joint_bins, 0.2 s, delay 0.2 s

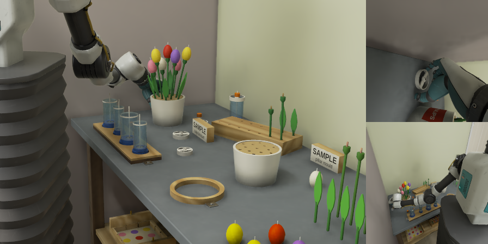R joints 34 2 43 -40 -46 18, 605 -345 17, -8 -50 -87, 99 -15 0, 47, tips 22 2 124, 21 91 125, 6 37 68, -10 34 64, -20 35 58. Torso joints 443. Base. Camera -1243 -568 523, 96 7 -29, 8 -100 1

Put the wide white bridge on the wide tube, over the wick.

128 128 127 128 128 128 52 128 128 128 128 124 128 128 128 128 128 128 128 128 128 128 128 128 128 128
